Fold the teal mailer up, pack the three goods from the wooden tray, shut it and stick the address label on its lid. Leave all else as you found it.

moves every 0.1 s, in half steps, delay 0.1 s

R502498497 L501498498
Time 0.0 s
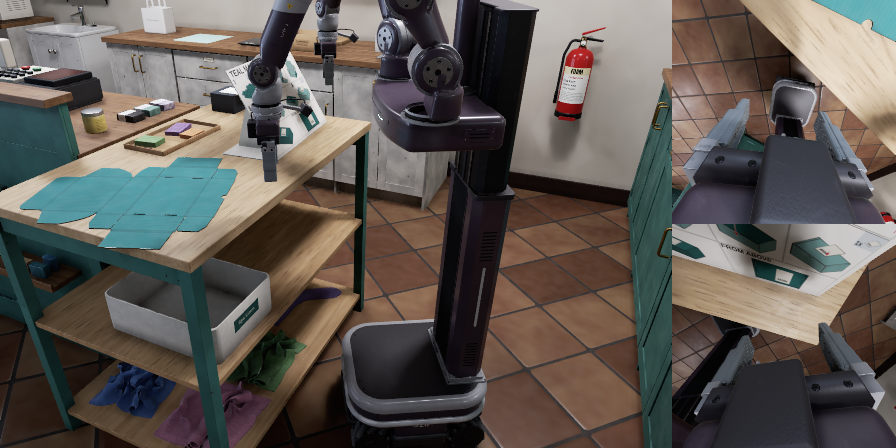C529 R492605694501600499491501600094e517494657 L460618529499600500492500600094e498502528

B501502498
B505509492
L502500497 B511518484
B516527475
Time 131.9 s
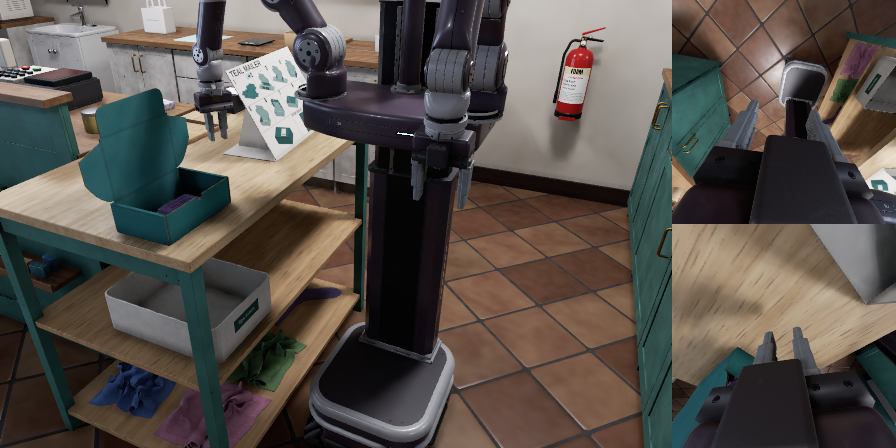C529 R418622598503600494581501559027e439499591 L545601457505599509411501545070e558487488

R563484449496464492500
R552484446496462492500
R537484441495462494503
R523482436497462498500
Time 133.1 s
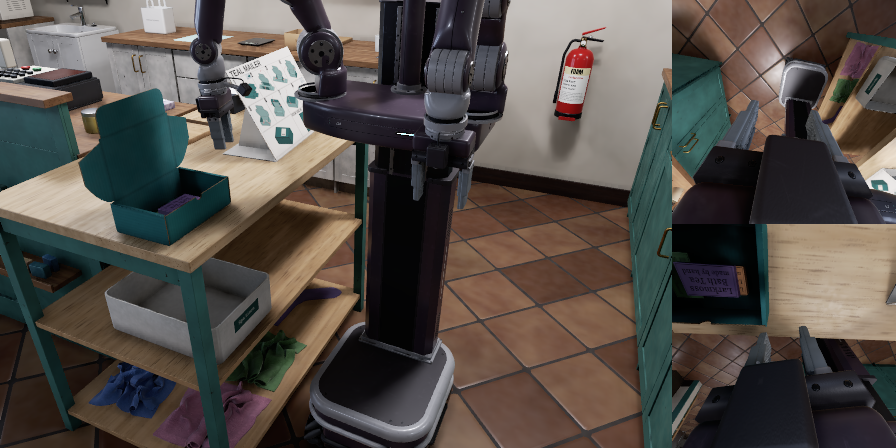C529 R427611556508600500511499599047e448489559 L545601457505599509411501545070e558487489

R491482423498462503504
R500482424498462503500
R511482425498462503504
R522484427496462502500
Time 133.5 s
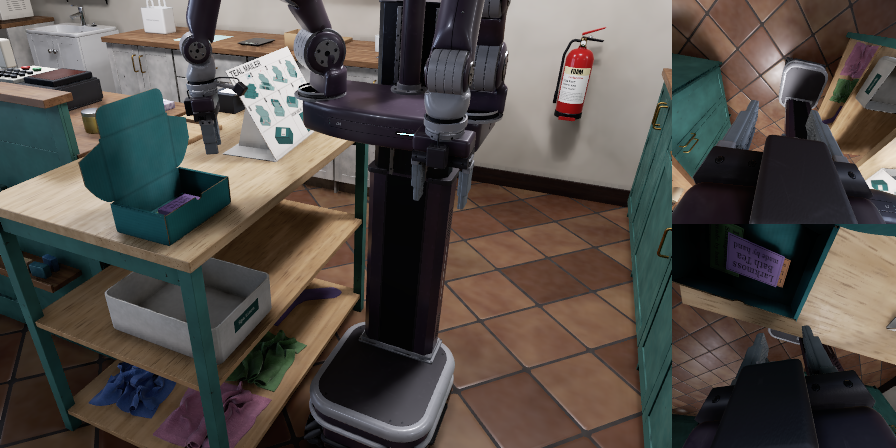C529 R426608541506600501487499599051e451488552 L545601457505599509411501545070e558487489

R534484428496462502504
R542486430496462502500
R547486430496462502504
R548486431497462500500
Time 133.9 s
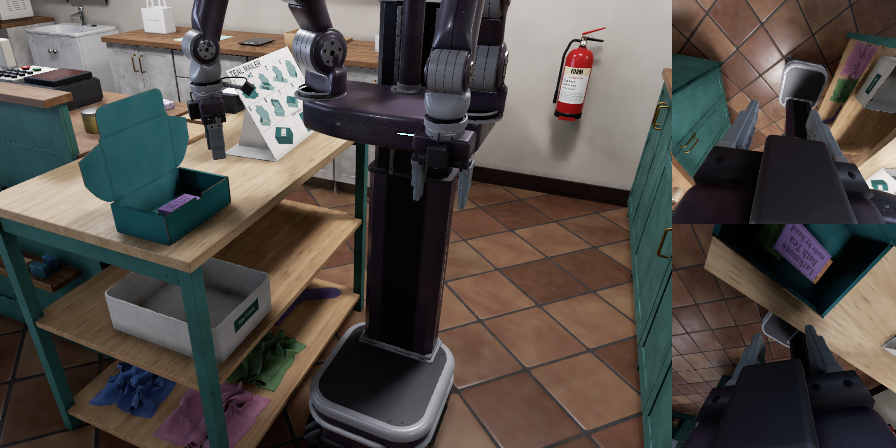C529 R432605526503600501460500592059e457487545 L546601457505599509410501545070e558487489

R550486433497462500504
R551486431497462500500
R551486431497464500504
R551486431497464500500
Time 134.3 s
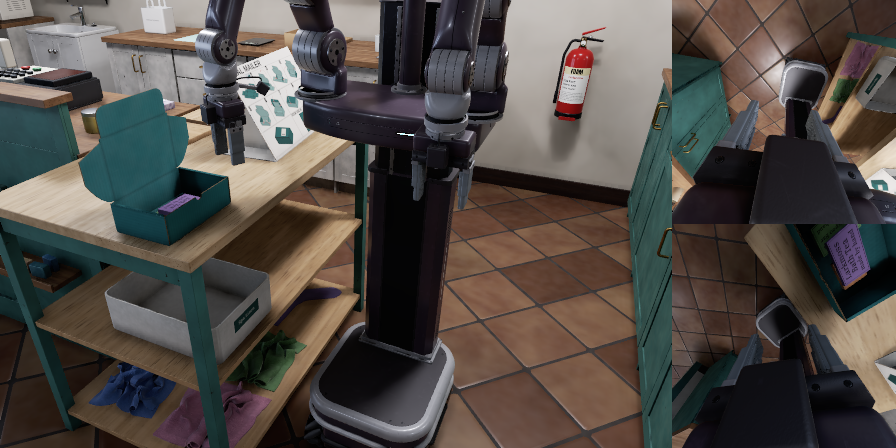C529 R442603511501600501436500577067e465486539 L546601457505599509410500545070e558487489

R540490447497470500500
R520494475
R506498495497496498500
hold
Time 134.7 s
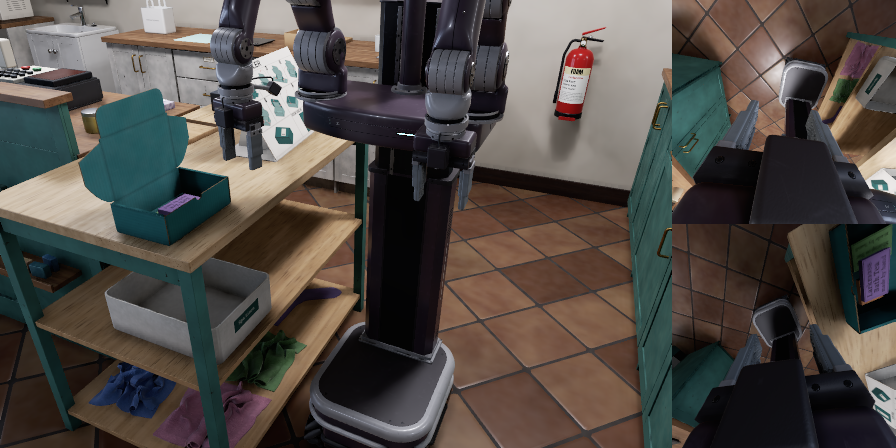C529 R450601501500600500422500563071e470486535 L546601457505599509411500545070e558487489

hold
R502498501500500500500
R502498501
hold
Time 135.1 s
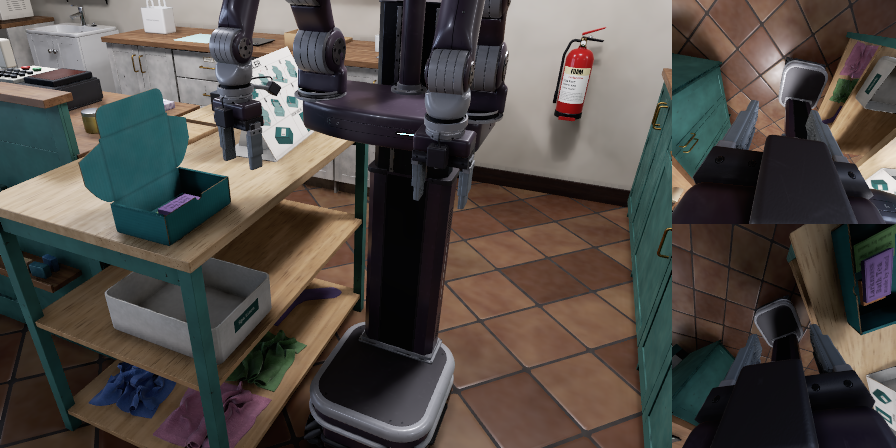C529 R450601501501600500422501563071e470486535 L546601457505599509410500545070e558487489

hold
hold
R498500503
hold
R500500503
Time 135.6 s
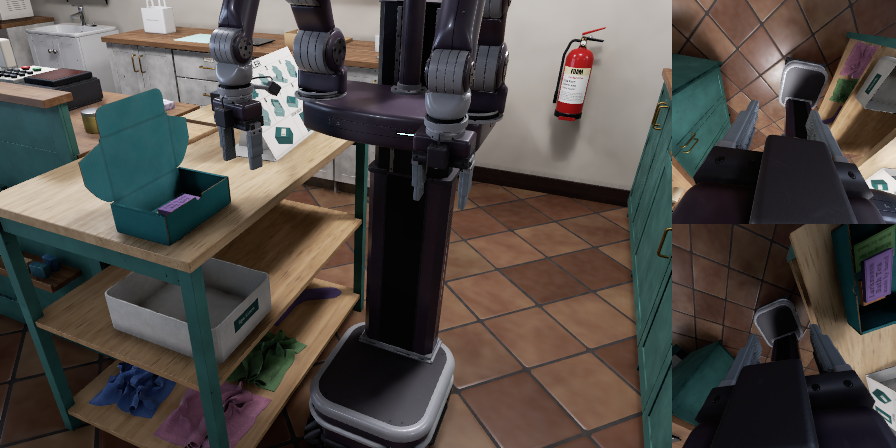C529 R450601501501600500422501563071e470486535 L546601457505599509410500545070e558487489

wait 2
B500500499
B502504492
B506510479
B511517463
